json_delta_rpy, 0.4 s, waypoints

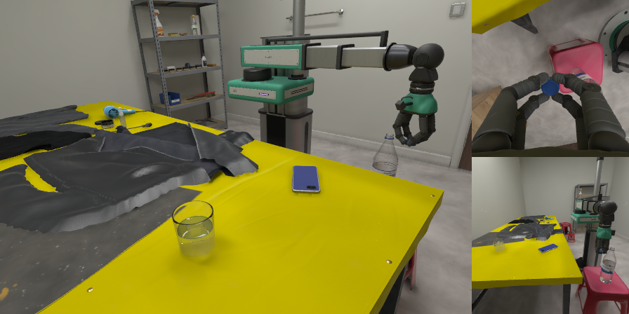R 158 732 817, 0 0 -100, -33 -95 0, 4, tips 19 -9 145, 18 10 145, -18 9 145, -18 -9 145. Camera 1103 941 1141, -62 -68 -39, -71 70 -6

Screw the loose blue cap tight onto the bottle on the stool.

{"arm": {"position": {"x": -130.2, "y": -82.4, "z": 0.1}, "rotation": {"roll": 0.0, "pitch": 0.2, "yaw": 10.9}, "grip": 0.00, "thumb": {"thumb_x": -1.0, "thumb_y": 9.2, "thumb_z": -4.2}, "index": {"index_x": 0.0, "index_y": -13.7, "index_z": -6.2}, "middle": {"middle_x": 0.0, "middle_y": -13.1, "middle_z": -6.0}, "ring": {"ring_x": 0.0, "ring_y": 14.2, "ring_z": -6.4}}}
